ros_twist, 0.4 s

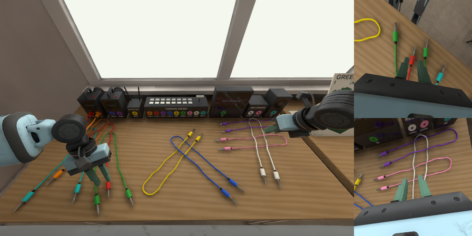R 489 -384 126, 42 1 -91, 1 -100 -1, 27. L 327 261 55, -38 -18 -91, -42 91 -1, 23. Base. Head 0 46. Camera 190 0 504, 70 0 -72, 0 -100 0

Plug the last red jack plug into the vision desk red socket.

right_twist: {linear: {x: 0.000, y: 0.000, z: 0.000}, angular: {x: 0.00, y: 0.00, z: 0.00}}
right_gripper: {position: 0.027}
left_twist: {linear: {x: -0.006, y: -0.002, z: -0.081}, angular: {x: 0.00, y: 0.01, z: 0.00}}
left_gripper: {position: 0.023}
cmd_vel: {linear: {x: 0.000, y: 0.000}, angular: {z: 0.000}}
head: {pan: 0.00, tilt: 0.00}
